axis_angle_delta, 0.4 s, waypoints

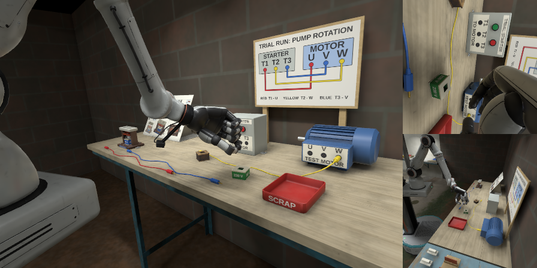R 577 -276 894, -2 -82 -57, 100 1 -4, 9, tips 24 45 154, 25 89 156, 9 62 105, -14 57 94, -30 55 84. Base. Camera -79 -462 1111, 88 42 -22, 42 -90 -8

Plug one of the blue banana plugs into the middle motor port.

position: -1.4 8.7 -4.8; rotation: 0.08 -0.21 -0.97 19.3; gripper: 0.9; thumb: 0.0 0.0 0.0; index: 0.0 0.0 0.0; middle: 0.0 0.0 0.0; ring: 0.0 0.0 0.0; little: 0.0 0.0 0.0
